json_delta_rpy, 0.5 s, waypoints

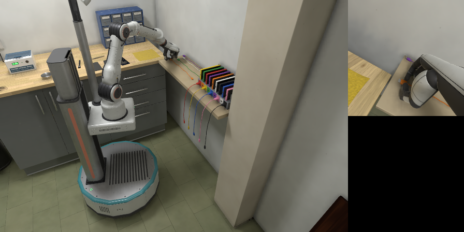R 529 529 908, -1 16 -99, 95 30 4, 1, tips 24 50 154, 26 81 157, 9 64 89, -14 60 80, -31 59 72. Base. Camera 241 -1273 1728, 13 78 -61, 98 -18 -1

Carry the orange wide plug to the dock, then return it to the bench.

{"arm": {"position": {"x": 0.0, "y": 0.4, "z": 9.6}, "grip": 0.00, "thumb": {"thumb_x": 1.3, "thumb_y": 9.5, "thumb_z": -4.5}, "index": {"index_x": 1.4, "index_y": -9.3, "index_z": -4.8}, "middle": {"middle_x": 0.0, "middle_y": 0.2, "middle_z": -0.3}, "ring": {"ring_x": 0.0, "ring_y": 2.0, "ring_z": -1.0}, "little": {"little_x": 0.6, "little_y": 0.1, "little_z": -0.2}}, "base": {"forward": 0.0, "left": -0.2, "turn_left": 0.0}}
